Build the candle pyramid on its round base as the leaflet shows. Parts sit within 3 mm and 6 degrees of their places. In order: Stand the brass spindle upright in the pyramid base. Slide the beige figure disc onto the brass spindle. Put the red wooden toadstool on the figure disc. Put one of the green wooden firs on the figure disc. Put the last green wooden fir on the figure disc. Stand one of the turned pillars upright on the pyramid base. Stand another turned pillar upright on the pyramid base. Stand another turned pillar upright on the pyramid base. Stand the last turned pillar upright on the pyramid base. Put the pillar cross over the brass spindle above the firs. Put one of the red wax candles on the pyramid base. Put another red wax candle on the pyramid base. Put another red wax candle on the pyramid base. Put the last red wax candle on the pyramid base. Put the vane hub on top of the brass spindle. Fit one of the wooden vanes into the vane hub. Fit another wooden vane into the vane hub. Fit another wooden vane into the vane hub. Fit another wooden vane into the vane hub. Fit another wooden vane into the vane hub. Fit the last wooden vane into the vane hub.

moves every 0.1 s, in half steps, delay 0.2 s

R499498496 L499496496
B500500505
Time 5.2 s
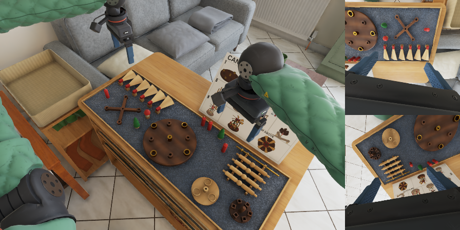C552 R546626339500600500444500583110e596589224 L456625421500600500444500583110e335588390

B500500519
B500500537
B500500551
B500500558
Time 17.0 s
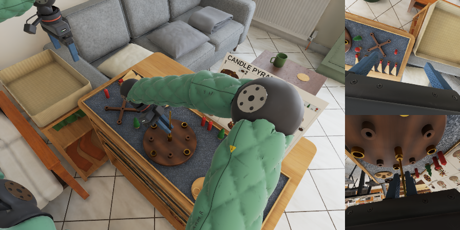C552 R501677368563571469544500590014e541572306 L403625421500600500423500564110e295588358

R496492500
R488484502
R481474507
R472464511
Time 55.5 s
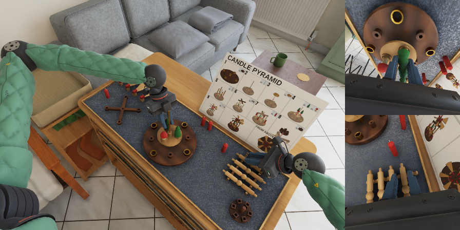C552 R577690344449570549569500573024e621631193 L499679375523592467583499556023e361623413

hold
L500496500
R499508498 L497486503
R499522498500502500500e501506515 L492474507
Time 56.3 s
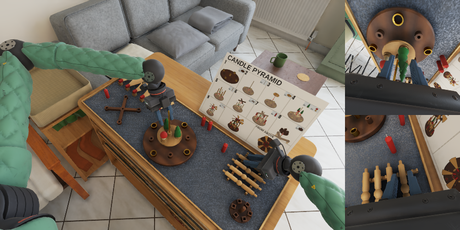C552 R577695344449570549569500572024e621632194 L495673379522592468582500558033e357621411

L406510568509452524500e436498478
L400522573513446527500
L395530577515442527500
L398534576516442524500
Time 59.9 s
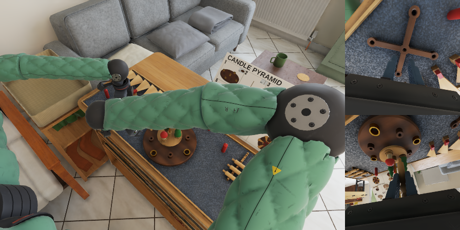C552 R482664367558571539444500583014e550566297 L449693413500600500507500600027e324628398

R500558500
R499540498
R500520496
hold
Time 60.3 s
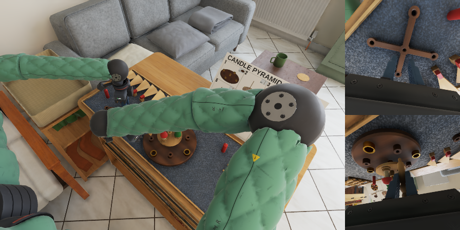C552 R481677369558571539444500583014e548573303 L449693413500600500507500600027e324628398

hold
R499498498
hold
hold
hold
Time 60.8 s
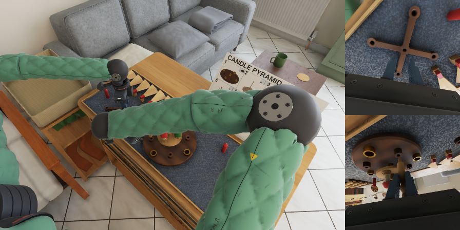C552 R481678369558571539444500583014e548574304 L449693413500600500507500600027e324628398

R502496495 L503496497
hold
hold
hold
R499498498
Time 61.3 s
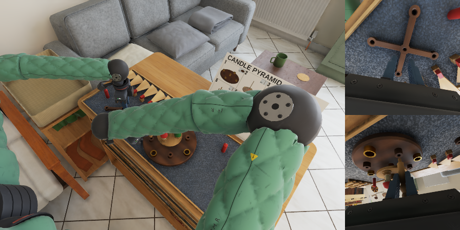C552 R481678368558571539444500583014e548573303 L449693413500600500507500600027e325628399

R499502498502500499500
R501508497
R501510497
R501510497
R499508498
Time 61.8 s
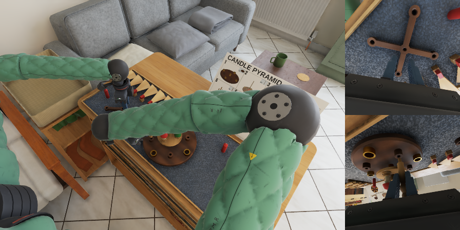C552 R481680369558571540444500583014e548574304 L449693413500600500507500600027e324628399

R499508496
R499510498
R501510497
R501508497
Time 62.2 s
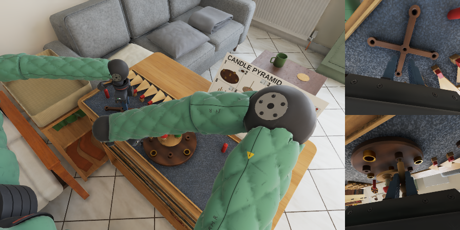C552 R481682368558571540444500583014e547576306 L449693413500600500507500600027e324628399

R499506498
hold
hold
R501498497
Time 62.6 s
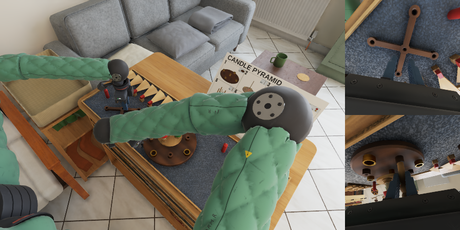C552 R481684369559571540444500583014e547577306 L449693413500600500507500600027e324628399

hold
hold
hold
hold
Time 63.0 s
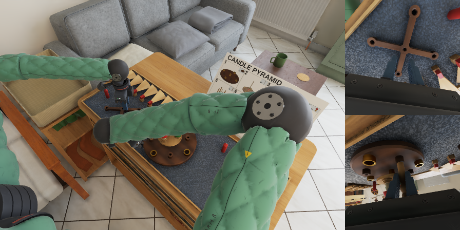C552 R481684369558571540444500583014e547577306 L449693413500600500507500600027e324628399

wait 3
R501498497500500500510
hold
hold
R499496498
R497494497
R490486491
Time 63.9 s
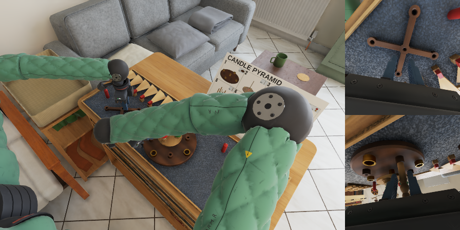C552 R481684369558571540444500583024e548577306 L449693413500600500507500600027e325628399

R482478486
R473466480
R469458475
R470452471
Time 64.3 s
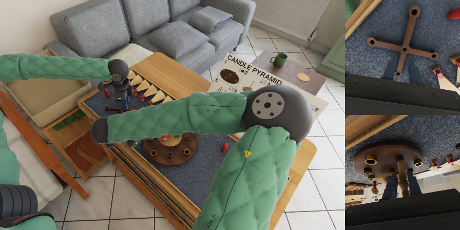C552 R479682367558571540444500583024e546575306 L449693413500600500507500600027e324628398

R476450466
R504458466
R535470467
R571482466
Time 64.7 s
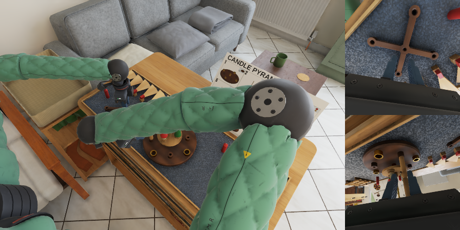C552 R473671361558571540444500583024e545569302 L449693413500600500507500600027e325628399

R596492465501502502500
R608498469506504510500e602512424
R610504473512508521500e613516409
R598508477519514533500e618528399
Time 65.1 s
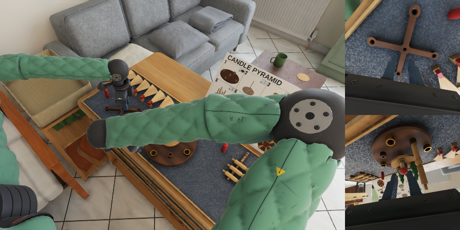C552 R489668354557571540444498583024e563567288 L449693413500600500507500600027e325628399

R582508479524518545500e621552396
R573508483524520551500e628576387
R573508485522522552500e620590383
R576510486519524555500e614602373
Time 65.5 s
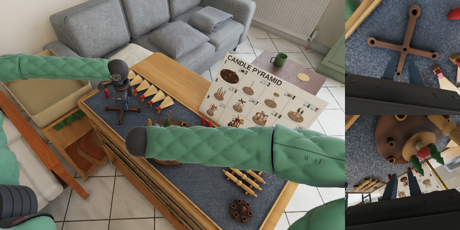C552 R509670350541579546458472586024e589576264 L449693413500600500507500600027e324628398

R573510485516524558500e595600369
R577512483512526560500e583604365
R575510484510526558500e567602369
R573510485505526558500e551596377
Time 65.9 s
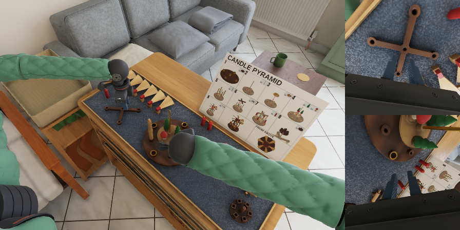C552 R524673347519584551486451586024e606592242 L449693413500600500507500600027e324628398

R575512484501526559500e538588382
R575512482497524559500e524576396
R575514482493524560500e516572408
R573514485491524559500e511568423
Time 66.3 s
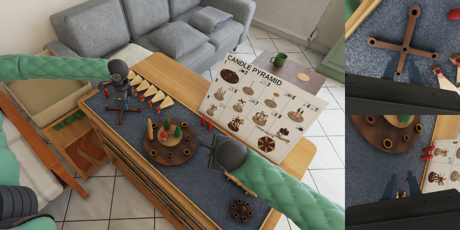C552 R540676344491584553526450583024e618612214 L449693413500600500507500600027e324628398

R575516484488524558500e506566438
R575518484485520555500e505560447
R577522483485518549500e502554461
R564528484490512534500
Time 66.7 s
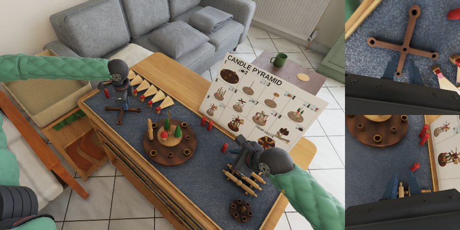C552 R556679341464578551558476577024e620626195 L449693413500600500507500600027e324628398

R545532489494506517500
R523530493
R507526497
R499514498
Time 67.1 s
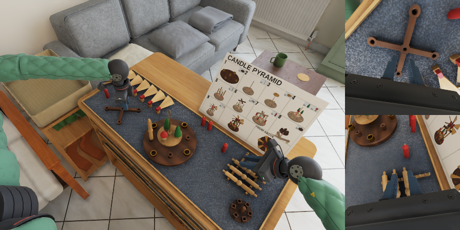C552 R571687338449571549569500572024e620636187 L449693413500600500507500600027e324628398

hold
hold
hold
R499510498
